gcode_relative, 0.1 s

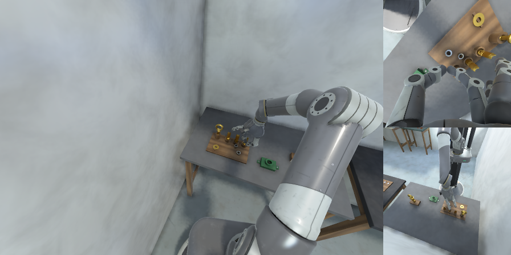R 647 -92 150, 1 9 -100, 87 48 6, 0, tips 0 -13 176, 30 112 167, 0 10 178, -30 112 167. Base. Camera 20 168 906, 68 9 -73, 13 -99 0

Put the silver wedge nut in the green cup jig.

G91 G1 X2.5 Y2.9 Z-2.8 A2.2 B0.8 C-9.6 S32.0
M100 (thumb) 0.0 -3.1 0.0
M100 (index) 0.0 2.2 -1.6
M100 (middle) 0.0 3.6 0.0
M100 (ring) 0.0 2.2 -1.6
